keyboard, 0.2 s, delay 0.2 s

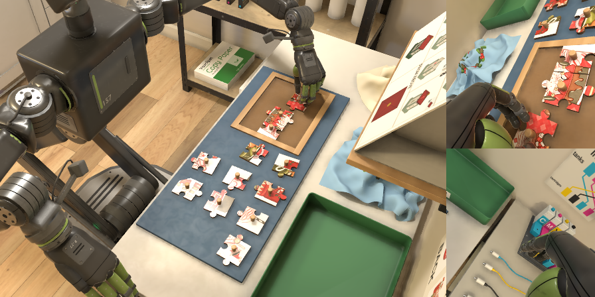R -205 783 345, 0 100 0, 86 0 -50, 96, tips 15 -12 123, 21 106 124, 4 106 125, -13 107 122, -28 104 102. L 238 967 1007, 0 100 0, -34 0 94, 26, tips 15 -26 124, 24 -67 126, 6 -68 125, -10 -40 66, -22 -40 59. Base. Camera 1010, 0 77 64, 100 0 0

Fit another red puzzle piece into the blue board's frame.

L> f1 w1 x14 thumb 0 -2 0 index -1 4 0 middle 0 3 0
